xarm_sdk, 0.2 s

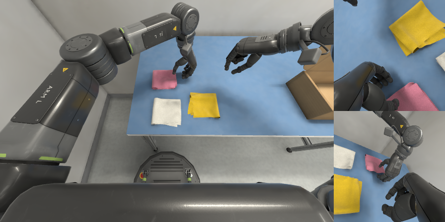R 473 -247 941, 9 12 -99, 53 84 15, 4, tips 15 33 124, 16 60 126, 6 43 74, -10 40 66, -21 39 59. L 546 -64 842, 1 45 -89, 1 89 45, 39, tips 15 -20 124, 21 -74 125, 4 -74 125, -13 -74 122, -27 -76 109. Base. Head 0 54. Camera 141 -3 1248, 45 0 -89, 0 -100 0
right.set_servo_cartesian([472.7, -246.5, 941.1, 171.3, 0.4, 147.7])
right.set_gripper_position(33)
right.move_thumb(15.1, 33.0, 124.2)
right.move_index(15.8, 60.0, 125.7)
right.move_middle(6.1, 43.4, 74.5)
right.move_ring(-9.5, 39.6, 66.3)
right.move_little(-21.1, 38.8, 59.4)
left.set_servo_cartesian([546.5, -63.7, 842.1, 153.2, 0.3, 179.4])
left.set_gripper_position(341)
left.move_thumb(15.0, -20.2, 124.3)
left.move_index(21.1, -73.6, 125.4)
left.move_middle(4.0, -73.9, 125.3)
left.move_ring(-12.9, -74.3, 121.9)
left.move_little(-27.3, -76.3, 109.4)
base.move(0.0, 0.0, 0.0)
head.move(0.0, 54.3)

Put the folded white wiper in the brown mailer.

right.set_servo_cartesian([472.7, -246.2, 941.2, 171.3, 0.4, 147.7])
right.set_gripper_position(32)
right.move_thumb(15.2, 32.7, 124.3)
right.move_index(16.1, 60.5, 125.7)
right.move_middle(6.0, 43.9, 74.2)
right.move_ring(-9.5, 39.7, 66.5)
right.move_little(-21.0, 39.2, 59.1)
left.set_servo_cartesian([544.4, -65.7, 855.5, 159.8, 0.2, 179.5])
left.set_gripper_position(348)
left.move_thumb(15.2, -20.3, 124.3)
left.move_index(21.1, -74.4, 125.4)
left.move_middle(4.0, -73.6, 125.2)
left.move_ring(-12.8, -74.0, 121.8)
left.move_little(-27.2, -76.8, 109.4)
head.move(0.0, 54.2)
